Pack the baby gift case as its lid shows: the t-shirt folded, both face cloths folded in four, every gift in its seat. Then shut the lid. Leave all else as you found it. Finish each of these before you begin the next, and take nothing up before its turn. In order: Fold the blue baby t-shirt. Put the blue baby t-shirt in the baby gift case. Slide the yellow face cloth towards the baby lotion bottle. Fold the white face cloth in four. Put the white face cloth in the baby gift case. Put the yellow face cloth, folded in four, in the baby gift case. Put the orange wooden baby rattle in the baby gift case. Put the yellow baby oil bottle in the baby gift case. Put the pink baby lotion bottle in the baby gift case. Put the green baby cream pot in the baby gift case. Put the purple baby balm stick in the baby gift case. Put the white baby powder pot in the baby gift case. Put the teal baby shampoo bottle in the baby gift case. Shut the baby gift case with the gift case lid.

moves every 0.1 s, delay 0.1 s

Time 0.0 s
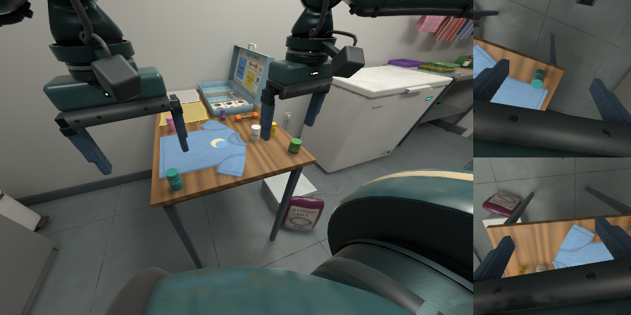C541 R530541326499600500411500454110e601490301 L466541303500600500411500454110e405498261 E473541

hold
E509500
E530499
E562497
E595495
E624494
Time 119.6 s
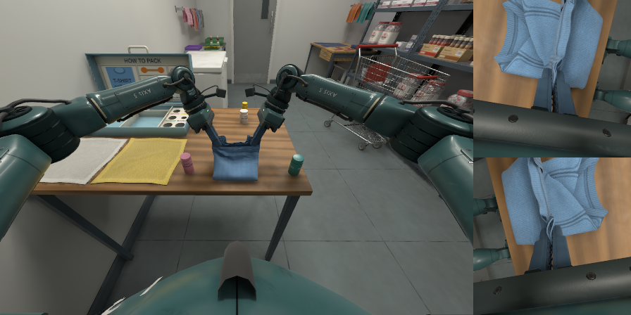C542 R515576360458590487499514599004e587535310 L489579360542589485500484401004e417535309 E500542

R500513513498500500500 L500512514498500501500
R500509510 L499509510
R500507507499500499500 L499507507499500500500
R500504504 L500504504
hold
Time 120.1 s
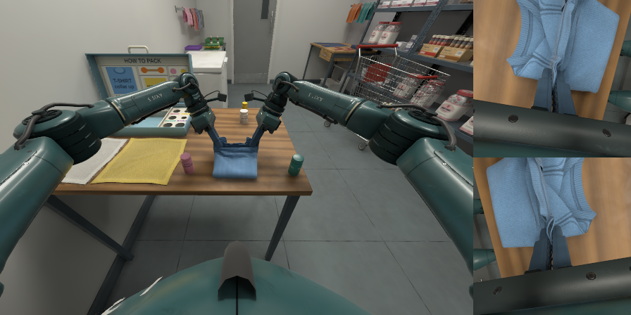C542 R515581366458589484499517599004e580538312 L489584366542589483500481402004e424537312 E500542

R501500500
L499500500
R500500500499500500500
hold
hold
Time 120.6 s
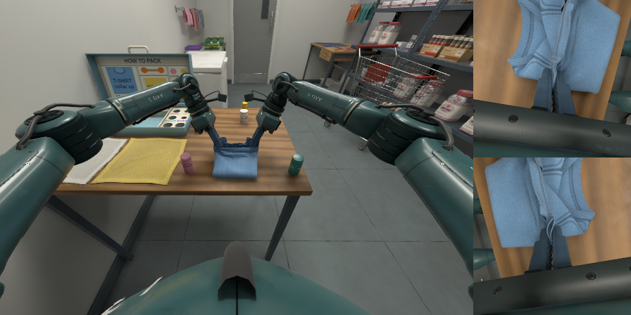C542 R515582367458589484499517598004e579538312 L489584366542589483500481402004e425538312 E500542

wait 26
R500502501 L500502501
R500504502499500500500 L500504503499500501500
R501508503498500500500 L500507505498500501500
R501511504497501500500 L500510506498500500500
R500513505497501500500 L500512506498499500500
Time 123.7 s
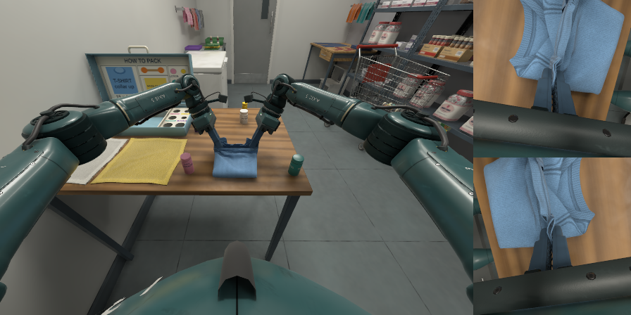C542 R515583367458589483499519598004e578539313 L489586367542589482500480402004e427538313 E500542

R500513505497500500509 L499512507498499500509
R501511505 L499510507498500500500
R500509506499500500510 L500508506499500500510
R500506507502500500508 L500505507502500500508
R500503508504500500507 L500503509504500500507
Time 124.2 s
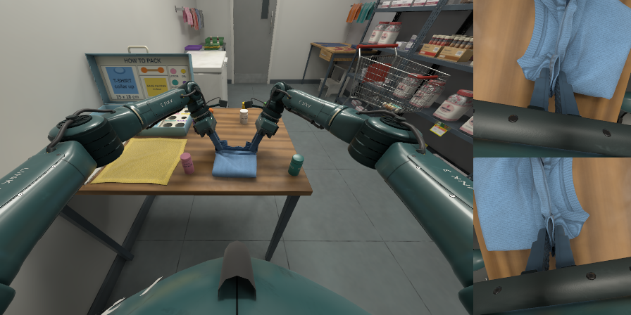C542 R515590370458588479500523597014e571542314 L489591371542588479501477403014e434541314 E500542

R501501511507500500500 L500501511507500501500
R501500513509500500511 L499500513509500501510
R502498513511500500500 L498497513511500500500
R503495512511500500500 L497495512511500500500
R505488508511500500500 L495489507511500500500
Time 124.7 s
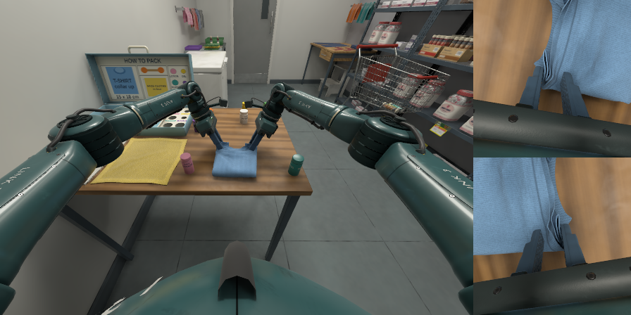C542 R515590376457590491500510600025e573541314 L489592377542590491501490400025e433540314 E500542

R508482503510500500503 L492482502510500500503
R511476496508500500500e529486492 L489476496508500499500e470486493
R512473492506500500500e528484492 L487472492507500500500
R513472492506500500500e526486491 L487472491506500500500
R512475492505500500500e522488491 L489475492505500500500
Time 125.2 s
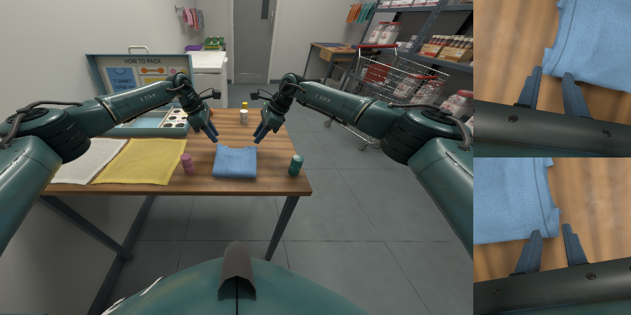C542 R520581376458590506500493600028e586536311 L484582377542591507501507400028e419535310 E500542

R509481494504500500500 L492481494503500500500
R505487496503500500500 L494487495502500500500
R503494499
R501498500 L499499499
R500500500 L500500500500500500500
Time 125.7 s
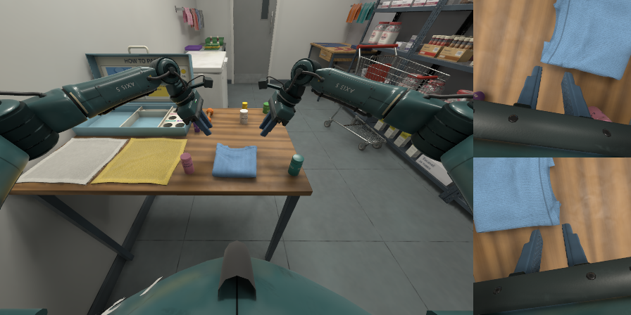C542 R524571373458590513500486599028e593532307 L480573374542590513501514401028e412531307 E500542

L500500500
L500500500500500500504
R502499498500498500500 L501501498501500500500
R504499496500497499500 L503502495502500500505
R508498493501495498500 L504503491503500501500
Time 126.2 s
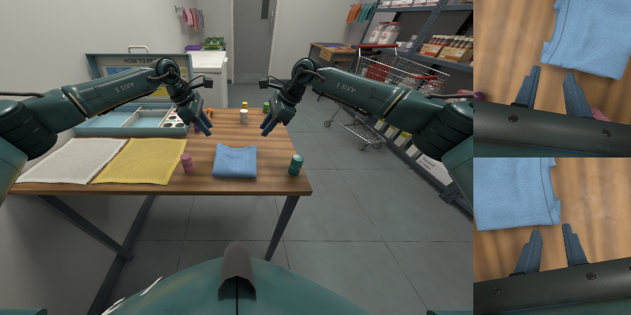C542 R525571373458590512498486599028e594532307 L480573373542590514501515401036e411531307 E500542

R512496490501492497500 L507504488504500501508
R516495487501490496500 L509505484505500501500
R518494485501488495500 L511507480506500501509
R521494483502486494500 L512507478507500501500
R522493481502485494500 L512507477507499501510
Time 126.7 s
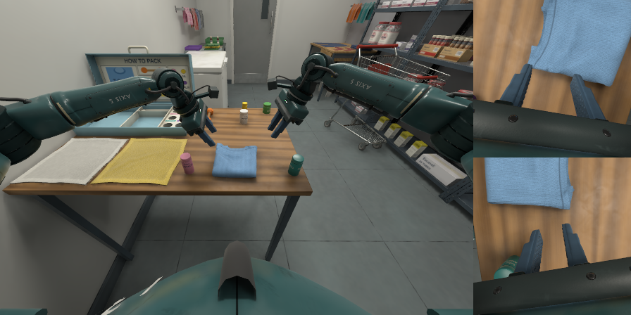C542 R532569366463592507480484597028e599530304 L484576365540589522501524403054e406531304 E500542

R523493481501485494500 L512507476508499502500
R522493481501486494500 L513507476508500502509
R522493481501486494500 L513507476507500501500e496496497
R522493482502486495500 L513507476507500501509
R522493482502485495500 L513507477507500502500
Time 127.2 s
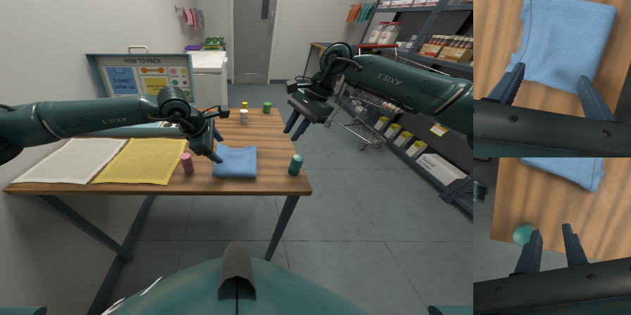C542 R545565356472596502453484587028e607528299 L491580352537586535501537407076e402530301 E500542

R523494481501485494500 L512508477507500502508
R522494481501485494500 L511510479507499502500
R520494480501485494500 L510511481507499501506
R518495479501485494500 L509512485507500501500
R517496477501485495500 L507513488507500501504
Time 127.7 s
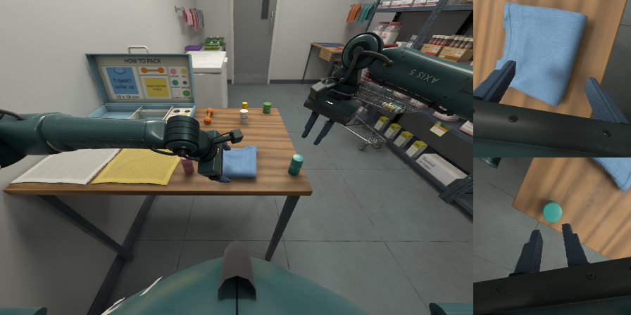C542 R556562346483598499430488570028e614526292 L497585341535581547500550413094e404531302 E500542

R515496476501485495500 L506514491506500500500
R514496475501485495500 L505516493506500500505
R513497476501485495500 L504517495506500500500
R514498476501485496500e512498484 L505520496506500500504
R514499478500486496500e512497483 L506528496504500500500
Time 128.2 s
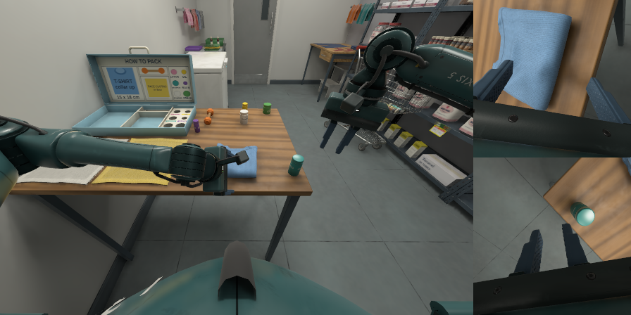C542 R564560333493600499412494547028e621526285 L500589338534574557500561421103e406536305 E500542

R513499480500487496500 L507536495503500500507
R500502504499501500500 L501502502499500500500
R496503514499506502500 L500502503498500500500
L502493511
hold
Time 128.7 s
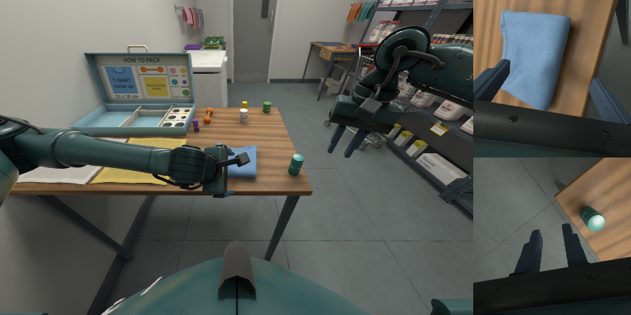C542 R567560329495600499409496540028e623525281 L499588337534574559499563422109e406536304 E500542

L501503502501499499492
L500502502
hold
L500499504502500499509
L500500504
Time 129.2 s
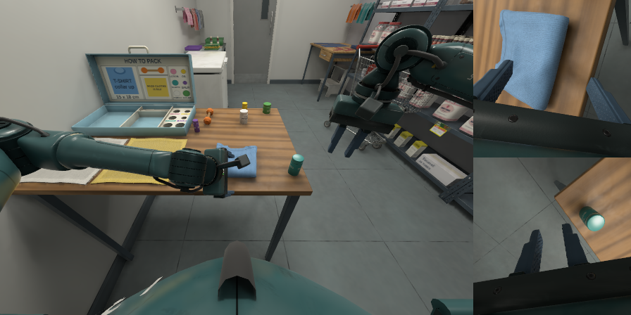C542 R567560330495600499409496541028e623525281 L500589336534573559499563422102e406537304 E500542

L500502500500500500500
hold
hold
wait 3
L500501501501499500500
L500501499502499500500
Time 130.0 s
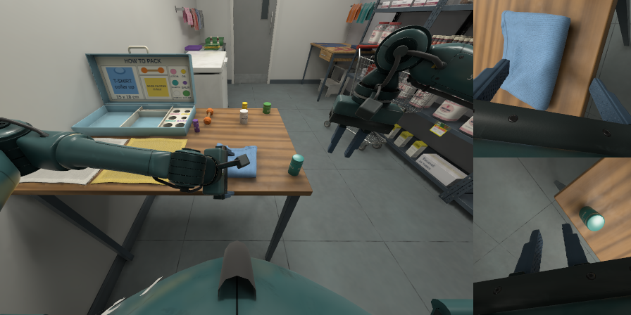C542 R567560330495600499409496541028e623525281 L500589337534573559499563423110e406537304 E500542

L502501496502500499500
L504502493502500499500
L503504494
L502508496502500500500
L501512498
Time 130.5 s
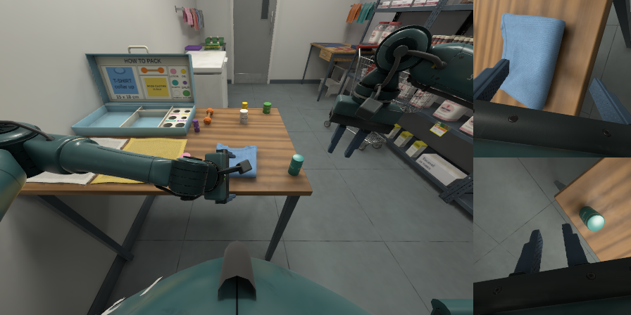C542 R567560329495600499409496541028e623525281 L501589334534571562501566425110e407539305 E500542

L501513499501500500500
L501514501
L501514502501500500500
R500500500 L501514503
L501512503
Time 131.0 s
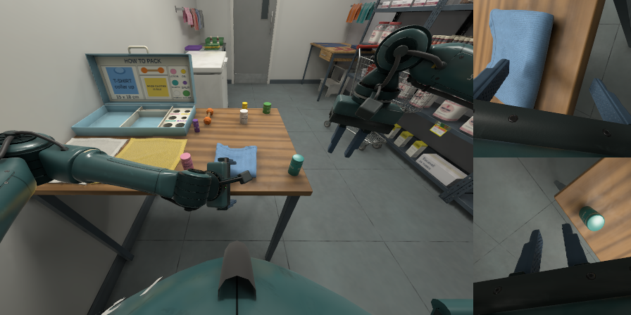C542 R567560330495600499409496541028e623525281 L501596334534569564501567426110e408544305 E500542

L501509503
L500506502
hold
hold
hold
